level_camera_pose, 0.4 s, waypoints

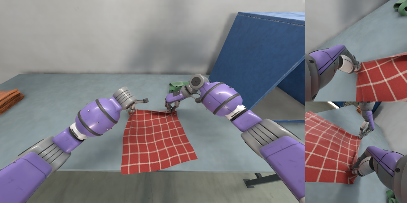R 109 464 392, 0 100 -1, -99 0 16, 0, tips 15 39 125, 21 50 125, 5 49 126, -13 47 122. L -119 463 388, 0 100 -1, 27 -1 -96, 0, tips 15 -46 124, 24 -48 125, 4 -50 127, -13 -47 122. Base. Head 0 45. Camera 1306, 0 71 71, 100 0 0
R527616348500600499401500516000t500500500i500500500m500500500r500500500 L470616347500600499527499404000t500500500i500500500m500500500r500500500 B500500500 E500500

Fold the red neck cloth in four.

R528620359500600500401500511000t507545472i496473485m500487492 L469620358500600500534500406000t502483492i496511495m500509496
